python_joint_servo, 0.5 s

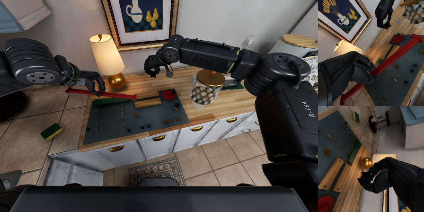R joints 96 23 -93 87 80 -45 -22, 611 38 332, 50 -7 -86, 14 99 0, 22, tips 13 21 105, 19 56 105, 5 56 105, -8 35 47, -18 35 43. L joints 122 74 -105 136 77 -73 56, 427 239 367, -1 0 -100, -99 14 1, 10, tips 13 -28 104, 20 -50 106, 5 -50 105, -9 -35 47, -18 -35 43. Torso joints 911. Base. Head 0 52. Camera 129 8 664, 61 0 -79, 0 -100 0
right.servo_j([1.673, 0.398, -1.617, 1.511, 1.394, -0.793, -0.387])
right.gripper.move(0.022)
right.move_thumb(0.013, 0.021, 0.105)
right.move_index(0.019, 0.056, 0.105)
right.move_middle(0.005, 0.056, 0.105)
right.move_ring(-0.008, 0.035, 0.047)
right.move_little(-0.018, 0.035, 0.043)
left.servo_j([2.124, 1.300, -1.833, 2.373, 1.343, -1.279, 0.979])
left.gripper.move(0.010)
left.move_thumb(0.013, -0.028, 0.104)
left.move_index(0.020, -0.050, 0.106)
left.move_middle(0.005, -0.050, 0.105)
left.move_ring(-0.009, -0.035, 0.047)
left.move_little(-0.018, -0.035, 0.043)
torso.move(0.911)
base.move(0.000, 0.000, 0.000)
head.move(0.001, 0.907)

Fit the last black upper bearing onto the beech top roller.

right.servo_j([1.672, 0.400, -1.617, 1.512, 1.394, -0.792, -0.388])
right.gripper.move(0.007)
right.move_thumb(0.015, 0.040, 0.100)
right.move_index(0.018, 0.045, 0.102)
right.move_middle(0.005, 0.048, 0.102)
right.move_ring(-0.009, 0.035, 0.047)
left.servo_j([2.126, 1.297, -1.831, 2.372, 1.345, -1.282, 0.980])
left.gripper.move(0.000)
left.move_thumb(0.015, -0.045, 0.098)
left.move_index(0.018, -0.041, 0.102)
left.move_middle(0.005, -0.041, 0.101)
left.move_ring(-0.008, -0.035, 0.047)
base.move(0.024, -0.076, 0.026)
